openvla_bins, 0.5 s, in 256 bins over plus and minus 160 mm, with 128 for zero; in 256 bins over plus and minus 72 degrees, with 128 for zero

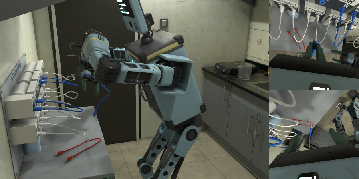R -269 9 1704, 13 93 -33, 59 20 78, 100. L -295 -86 1439, -44 84 32, -16 -42 89, 14. Base. Camera 1532, -1 -95 -31

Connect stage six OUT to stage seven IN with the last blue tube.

155 191 103 113 167 89 232 128 172 103 129 120 126 0 128 128 128
